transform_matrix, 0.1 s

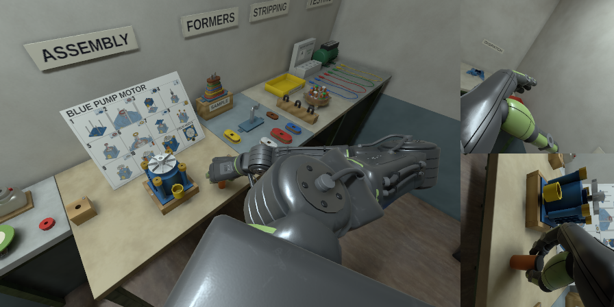R 265 -450 871, 26 -43 -86, 86 51 1, 20, tips 15 28 124, 24 64 125, 7 63 125, -10 42 56, -22 41 52. L 431 335 1412, 95 -26 -16, -30 -91 -29, 96, tips 15 12 123, 21 -106 124, 4 -106 125, -13 -107 122, -28 -104 102. Base. Head -65 45. Camera 54 -73 1430, 30 -64 -71, -91 -43 0
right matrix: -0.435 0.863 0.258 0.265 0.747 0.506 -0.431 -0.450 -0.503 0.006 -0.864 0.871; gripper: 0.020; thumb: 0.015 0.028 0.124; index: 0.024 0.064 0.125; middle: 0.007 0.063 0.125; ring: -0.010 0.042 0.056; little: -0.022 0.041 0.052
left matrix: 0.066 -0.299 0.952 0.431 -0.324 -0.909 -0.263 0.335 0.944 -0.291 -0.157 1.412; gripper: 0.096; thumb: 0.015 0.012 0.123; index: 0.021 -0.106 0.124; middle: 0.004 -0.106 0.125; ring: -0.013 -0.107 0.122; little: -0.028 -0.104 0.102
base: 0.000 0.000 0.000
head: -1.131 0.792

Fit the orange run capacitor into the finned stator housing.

right matrix: -0.434 0.863 0.259 0.266 0.747 0.505 -0.432 -0.450 -0.504 0.006 -0.864 0.885; gripper: 0.006; thumb: 0.018 0.055 0.114; index: 0.022 0.048 0.120; middle: 0.006 0.050 0.119; ring: -0.010 0.044 0.055; little: -0.021 0.041 0.052
left matrix: 0.066 -0.300 0.952 0.431 -0.324 -0.909 -0.263 0.335 0.944 -0.291 -0.157 1.412
